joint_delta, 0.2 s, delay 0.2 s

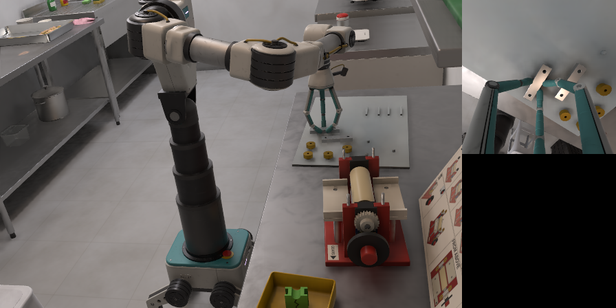R joints 83 26 -93 97 -99 84 -22, 463 -1 23, 0 0 -100, 6 -100 0, 21, tips 0 -22 199, 12 9 198, -11 9 198. Torso joints 384. Base. Camera 590 -1459 727, -26 85 -46, 97 22 -13

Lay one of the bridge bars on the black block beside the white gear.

R521516514513521519493485t500508498i497496499m503496498 B500500500
